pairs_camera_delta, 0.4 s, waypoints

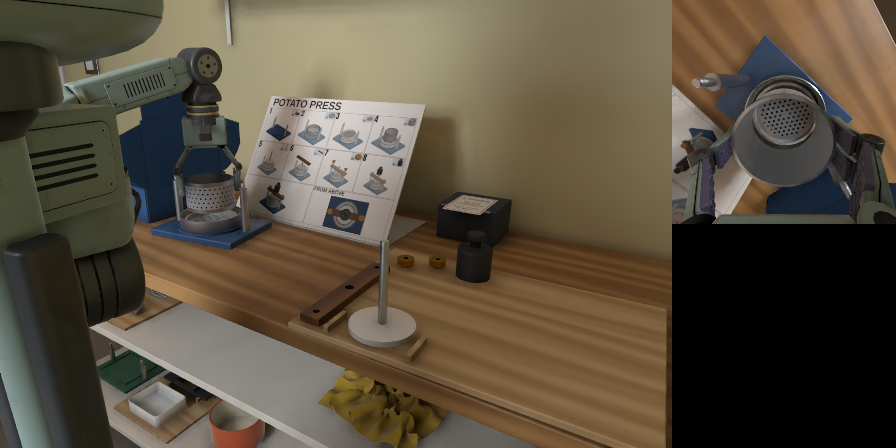R -267 -76 1015, 0 94 33, -97 9 -24, 99. Base. Camera 356, 0 -94 -33

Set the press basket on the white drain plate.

position x=-1 y=+19 z=+5 grip=-10 | base forward=+0 left=+0 turn_left=+0.0
